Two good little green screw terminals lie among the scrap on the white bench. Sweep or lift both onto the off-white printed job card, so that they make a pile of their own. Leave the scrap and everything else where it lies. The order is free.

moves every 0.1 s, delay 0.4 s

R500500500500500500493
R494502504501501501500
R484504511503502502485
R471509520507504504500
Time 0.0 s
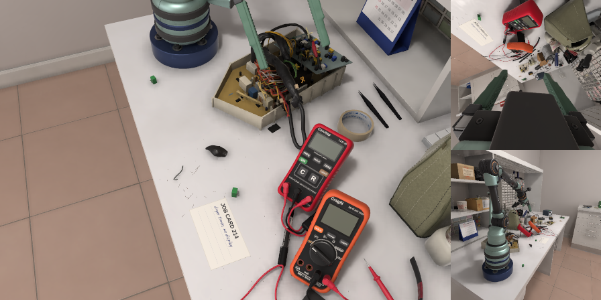C554 R524598360534567434592462508080

R461515527511506506493
R456520531515507507500
R454523532517508508492
R453525533519508508500
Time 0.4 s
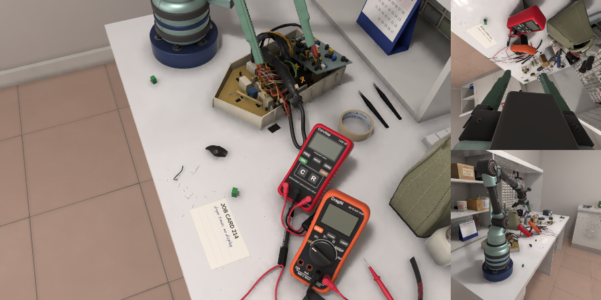C554 R517600364530572437593464503065

R453528533522509508493
R455530533524510507500
R457531533524511506492
R458533534524511505500
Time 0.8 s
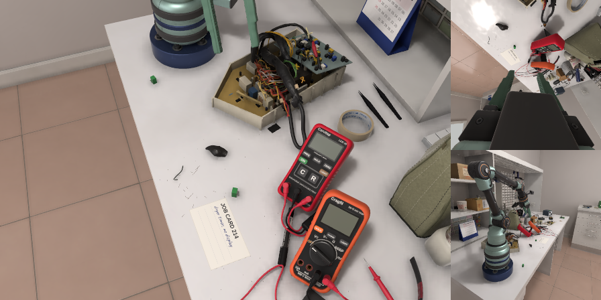C554 R499610378515587453596475486050

R459535534525512503493
R462535533524513502500
R465536532523514500500
R470538532522515498500
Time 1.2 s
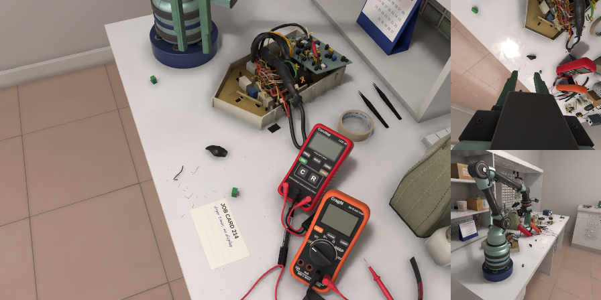C554 R481623393502599485593493465035

R475539532520515497500
R480540529517516497500
R483543527514516497497
R487542524509513497500
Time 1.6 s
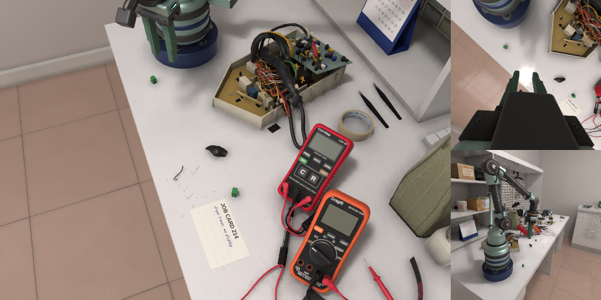C554 R465639407503598519584508447028

R492537519504510499500
R497528512501506500500
R501518507500503501500
R502511504
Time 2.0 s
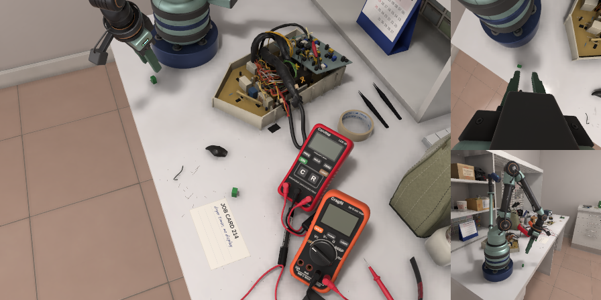C554 R456657419515592537572516432025

R501506502
R500503501
R500501500
hold
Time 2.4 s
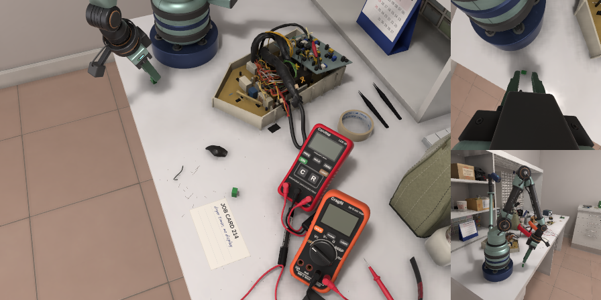C554 R455666423517591537567517428025

hold
R500501500500501500500
R499506503500505502500
R499510505501508502500
R500511506501506502500
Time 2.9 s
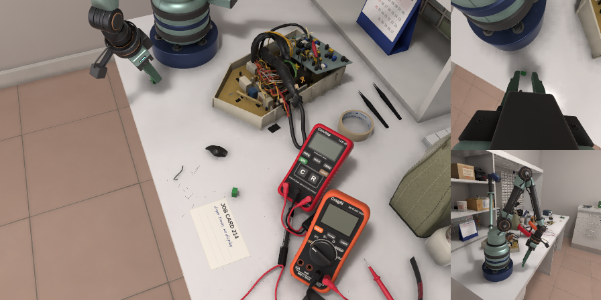C554 R455667423517591537567517428025

R500509504500503501500
R500505502
hold
hold
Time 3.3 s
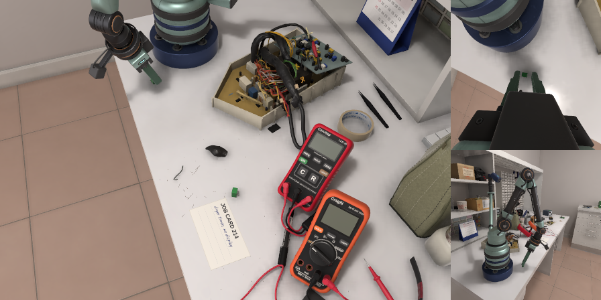C554 R455671425518591536561519423025

R500500500500500500484
hold
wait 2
R501501500500500500496
hold
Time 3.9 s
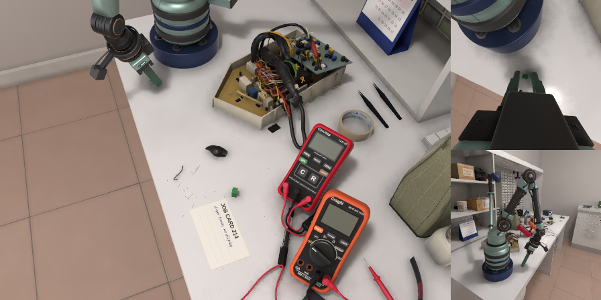C554 R455672426518591536560519422025

R500500500
hold
hold
R502490497500498500500
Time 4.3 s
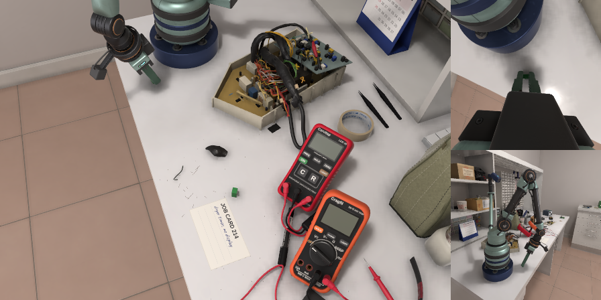C554 R455672426518591536560519422012

R504480491500496501500
R508475479499493502500
R512475468498492504500
R516480460496498507500
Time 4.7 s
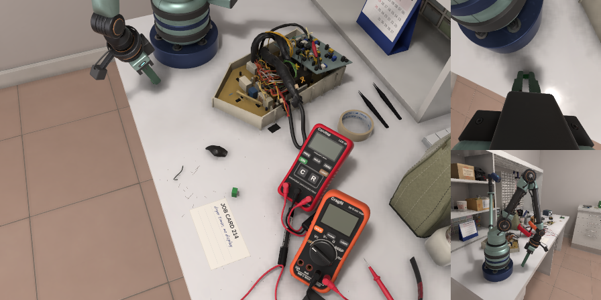C554 R455671426518591536560519423012

R517486455493507510500
R518490452490516511500
R518493451488522510500
R518496449486528509500
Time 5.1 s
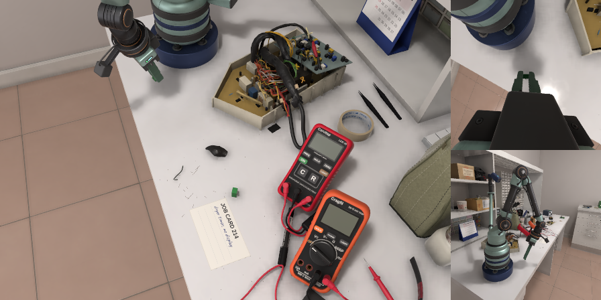C554 R461661415509593535566521428012

R519498449485532507500
R519499451484533504500
R519500452484534501500
R520502453485535499500
